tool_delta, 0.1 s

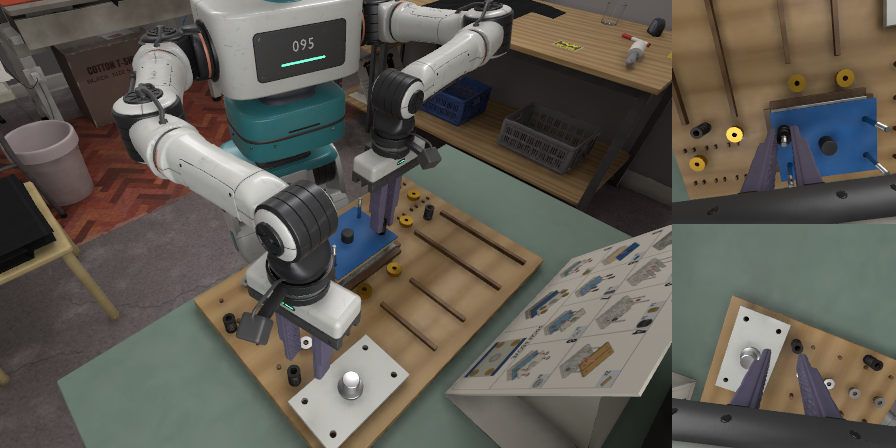R -33 516 273, 0 100 0, -83 0 56, 38. L 94 530 562, 0 100 0, -74 0 -68, 19. Base. Camera 619, 1 69 72, 100 -1 0

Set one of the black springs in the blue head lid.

R500500500 L500500502500500500496 B500500500
